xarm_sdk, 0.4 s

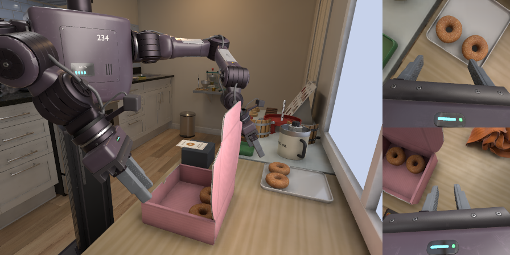R 548 -57 184, 31 48 -82, 84 -55 0, 30. L 446 453 105, 28 42 -86, 84 -55 1, 89. Base. Camera 887 -230 424, -73 61 -30, 64 77 2
right.set_servo_cartesian([548.1, -56.9, 183.7, 179.9, -34.9, 57.0])
right.set_gripper_position(232)
left.set_servo_cartesian([446.1, 452.6, 104.8, 179.5, -30.2, 57.0])
left.set_gripper_position(684)
base.move(0.0, 0.0, 0.0)

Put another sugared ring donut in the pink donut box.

right.set_servo_cartesian([547.5, -56.7, 184.2, 179.8, -34.9, 57.1])
left.set_servo_cartesian([493.4, 511.7, 100.4, 179.6, -29.4, 72.1])
base.move(-0.1, 0.1, 0.0)
